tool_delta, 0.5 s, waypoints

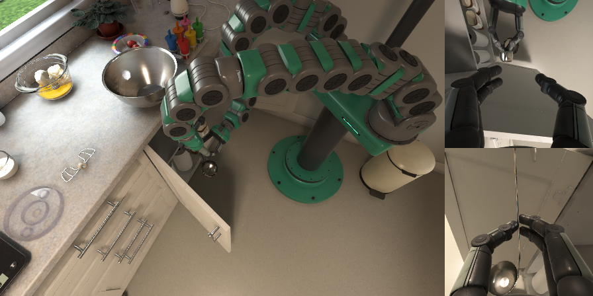R -113 835 455, -64 14 -75, -76 -27 59, 0, tips 0 -9 145, 12 6 146, -12 6 146. L -112 705 390, 12 99 11, 81 -3 -58, 55, tips 0 36 145, 12 -36 147, -12 -35 146. Camera 1395, -3 87 50, 100 4 0

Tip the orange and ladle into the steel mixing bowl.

R480531481485478476500t500521489i500485492m500482491 L505629514503501483501t500500500i500500500m500500500
